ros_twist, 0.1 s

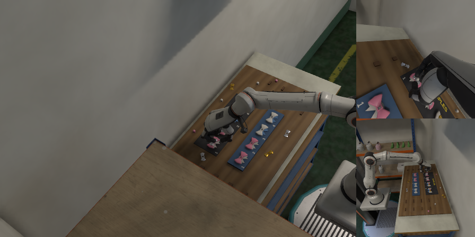R 657 239 905, -4 2 -100, 85 52 -3, 6, tips 24 47 155, 25 87 157, 9 62 105, -14 57 94, -31 55 84. Base. Camera 72 996 2332, 45 -42 -79, -78 -62 -12

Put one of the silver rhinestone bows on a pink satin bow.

twist: {linear: {x: 0.082, y: 0.196, z: -0.035}, angular: {x: 0.05, y: -0.08, z: 0.48}}
gripper: {position: 0.007}
thumb: {thumb_x: 0.000, thumb_y: 0.000, thumb_z: 0.000}
index: {index_x: 0.000, index_y: 0.000, index_z: 0.000}
middle: {middle_x: 0.000, middle_y: 0.000, middle_z: 0.000}
ring: {ring_x: 0.000, ring_y: 0.000, ring_z: 0.000}
little: {little_x: 0.000, little_y: 0.000, little_z: 0.000}
cmd_vel: {linear: {x: 0.000, y: 0.000}, angular: {z: 0.00}}
